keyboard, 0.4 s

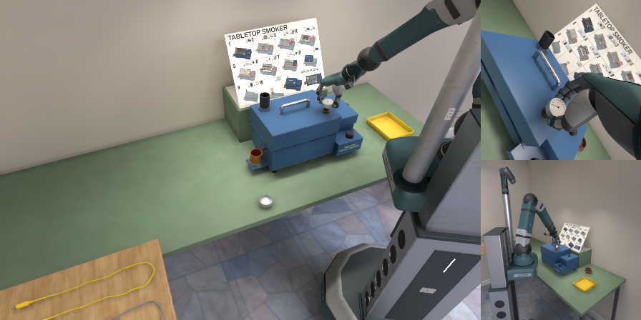R 313 691 1035, 2 100 1, -70 0 72, 37, tips 14 20 124, 24 71 126, 6 71 125. Base. Camera 960, -2 69 72, 100 3 0

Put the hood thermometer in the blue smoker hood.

> f9 w2 e1 j1 x15
